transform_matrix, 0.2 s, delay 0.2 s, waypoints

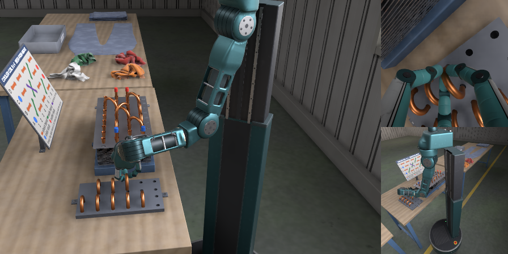R 286 -298 56, -32 -21 -93, 54 76 -36, 7, tips 0 -12 152, 10 6 152, -11 6 152. Base. Camera 1291 360 869, -82 -34 -46, -40 92 3
matrix: -0.780 0.540 -0.316 0.286 0.612 0.763 -0.207 -0.298 0.130 -0.355 -0.926 0.056; gripper: 0.007; thumb: 0.000 -0.012 0.152; index: 0.010 0.006 0.152; middle: -0.011 0.006 0.152
base: 0.000 0.000 0.000

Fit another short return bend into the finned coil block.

matrix: -0.779 0.540 -0.318 0.254 0.613 0.763 -0.206 -0.315 0.131 -0.355 -0.926 0.134; gripper: 0.000; thumb: 0.000 -0.003 0.147; index: -0.003 -0.002 0.144; middle: 0.002 -0.001 0.144
